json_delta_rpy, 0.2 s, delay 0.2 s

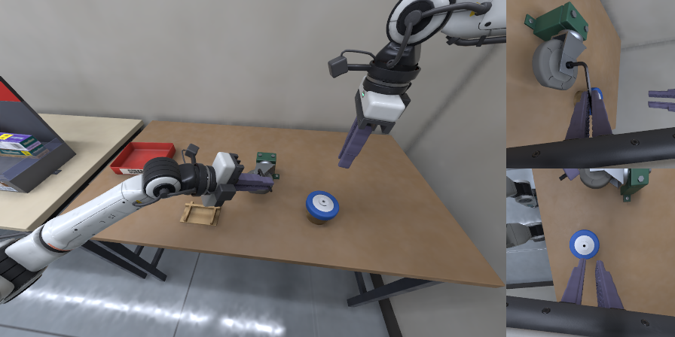R 454 -221 238, 0 0 -100, 94 -34 0, 18. L 450 -38 150, 35 -79 -50, 19 -46 87, 5. Base. Head 0 46. Camera 149 1 521, 69 0 -72, 0 -100 0

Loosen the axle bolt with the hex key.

{"left": {"position": {"x": 2.3, "y": -4.4, "z": 1.0}, "rotation": {"roll": 0.1, "pitch": 0.1, "yaw": 3.6}, "grip": 0.00}}
